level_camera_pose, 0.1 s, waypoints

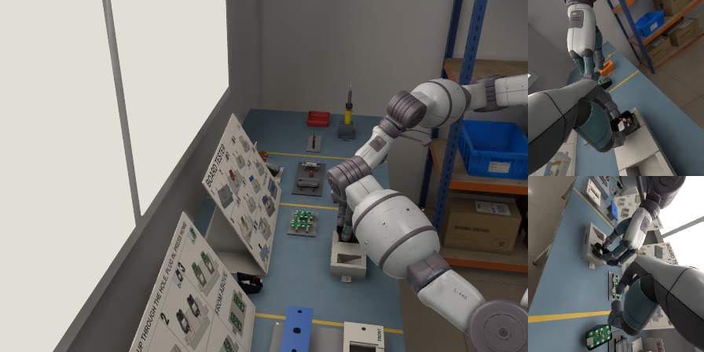R 263 746 1287, -33 90 27, -64 0 -77, 6, tips 24 39 133, 27 78 135, 9 54 93. L 220 793 1126, -6 100 3, -16 2 -99, 34, tips 21 -31 153, 30 -85 154, 6 -86 154. Base. Camera 1660, 0 49 87, 100 0 0
R566687572467590527436500423006t500500500i500500500m500500500 L555698531494600503484502401034t500500500i500500500m500500500 B500500500

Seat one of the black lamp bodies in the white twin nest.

R566687572467590527436500423005m500500499 L555701531495600503483502401020t500491498i500506499m500504499
